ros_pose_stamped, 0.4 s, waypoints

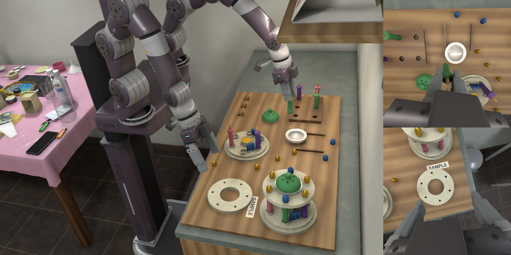R 347 -306 197, 37 -15 -92, -7 -99 13, 94. L 540 88 186, 21 -4 -98, -20 -98 0, 22. Base. Camera 673 -1109 944, -34 74 -58, 94 31 -14
right_pose: {position: {x: 0.3475, y: -0.3056, z: 0.1971}, orientation: {x: 0.979, y: -0.021, z: 0.189, w: 0.072}}
right_gripper: {position: 0.0940}
left_pose: {position: {x: 0.5397, y: 0.0881, z: 0.1858}, orientation: {x: 0.989, y: -0.102, z: 0.108, w: 0.009}}
left_gripper: {position: 0.0218}
base: {forward: 0.0000, left: 0.0000, turn_left: 0.000}

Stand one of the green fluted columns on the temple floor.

right_pose: {position: {x: 0.3476, y: -0.3052, z: 0.1972}, orientation: {x: 0.979, y: -0.021, z: 0.190, w: 0.072}}
left_pose: {position: {x: 0.4319, y: -0.0359, z: 0.2289}, orientation: {x: 0.958, y: -0.266, z: 0.100, w: 0.031}}
left_gripper: {position: 0.0158}
base: {forward: 0.0000, left: 0.0001, turn_left: 0.000}
